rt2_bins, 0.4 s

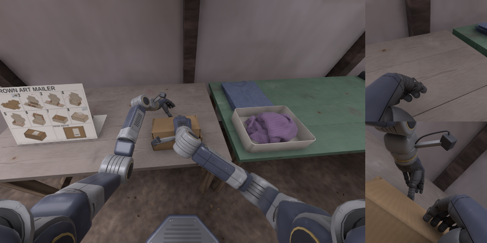R 507 22 117, 34 4 -94, 93 11 34, 62, tips 16 10 124, 21 86 125, 4 87 125, -12 84 122, -27 86 109. L 700 63 60, -2 -58 -82, -100 3 0, 93, tips 16 6 124, 21 -102 125, 4 -102 125, -12 -103 122, -28 -101 104. Base. Head 0 48. Camera 114 1 624, 67 0 -75, 0 -100 0

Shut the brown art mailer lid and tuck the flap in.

0 117 127 122 124 163 128 124 127 129 128 128 126 128 128 125 128 128 128 128 128 128 128 128 128 128 128 128 128 2 128 129 127 128 128 128 128 128 128 128 128 128 128 128 128 128 128 128 128 128
